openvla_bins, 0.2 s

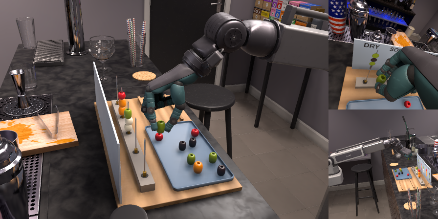R -7 33 630, -8 98 19, -99 -11 13, 12, tips 14 33 122, 24 60 122, 6 61 123, -8 29 68, -17 31 60. Base. Camera 471, 4 -88 -47

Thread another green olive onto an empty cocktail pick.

111 131 113 129 133 132 0 128 128 128 128 128 128 128 128 128 128 128 128 128 128 128 128 128 128
